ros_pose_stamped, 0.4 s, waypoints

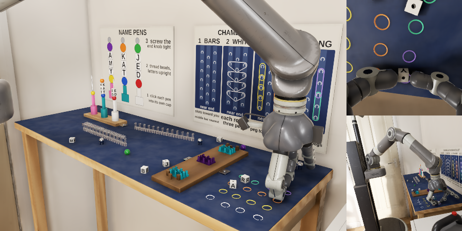R 471 -540 8, 5 0 -100, 100 4 5, 15, tips 0 -21 158, 30 125 157, 0 18 160, -30 125 157. Base. Camera -156 -706 336, 78 57 -26, 59 -81 0
pose: {position: {x: 0.4712, y: -0.5395, z: 0.0078}, orientation: {x: 0.693, y: 0.720, z: 0.018, w: 0.019}}
gripper: {position: 0.0148}
thumb: {thumb_x: 0.0000, thumb_y: -0.0205, thumb_z: 0.1580}
index: {index_x: 0.0303, index_y: 0.1245, index_z: 0.1569}
middle: {middle_x: 0.0000, middle_y: 0.0175, middle_z: 0.1601}
ring: {ring_x: -0.0303, ring_y: 0.1246, ring_z: 0.1571}
base: {forward: 0.0000, left: 0.0000, turn_left: 0.000}

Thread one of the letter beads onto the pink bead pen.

pose: {position: {x: 0.4709, y: -0.5394, z: 0.0059}, orientation: {x: 0.693, y: 0.720, z: 0.018, w: 0.020}}
gripper: {position: 0.0104}
thumb: {thumb_x: 0.0000, thumb_y: -0.0188, thumb_z: 0.1576}
index: {index_x: 0.0303, index_y: 0.1226, index_z: 0.1584}
middle: {middle_x: 0.0000, middle_y: 0.0134, middle_z: 0.1584}
ring: {ring_x: -0.0303, ring_y: 0.1240, ring_z: 0.1576}
